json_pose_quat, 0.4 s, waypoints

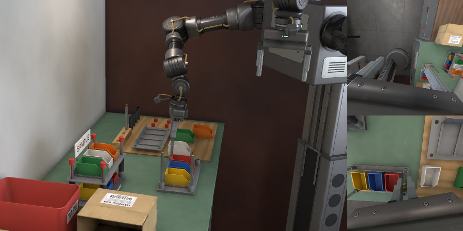R 454 -257 140, 11 -3 -99, -25 -97 0, 11. L 400 370 546, 0 0 -100, 76 -65 0, 110. Base. Camera 1140 1410 840, -36 -87 -33, -93 37 4
{"right": {"position": [0.454, -0.257, 0.140], "rotation": [0.006, 0.990, -0.128, 0.054], "gripper": 0.011}, "left": {"position": [0.400, 0.370, 0.546], "rotation": [0.001, -0.907, -0.420, 0.002], "gripper": 0.110}, "base": [0.000, 0.000, 0.000]}

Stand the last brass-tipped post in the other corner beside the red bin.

{"right": {"rotation": [0.005, 0.990, -0.129, 0.055], "gripper": 0.026}, "left": {"position": [0.400, 0.369, 0.546]}}
